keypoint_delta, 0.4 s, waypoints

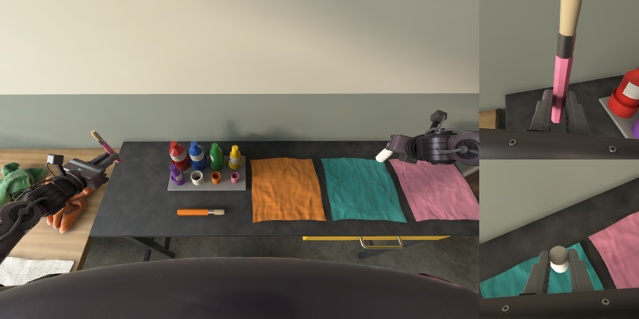R 515 564 408, 20 79 58, 94 0 -34, 22. L -421 575 381, 32 34 88, 94 0 -34, 15. Base. Head 0 57. Camera 1570, 0 84 54, 100 0 0

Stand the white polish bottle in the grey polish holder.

R368500481477500498470500515 L500500500494500501505500498 B500500500 E500500
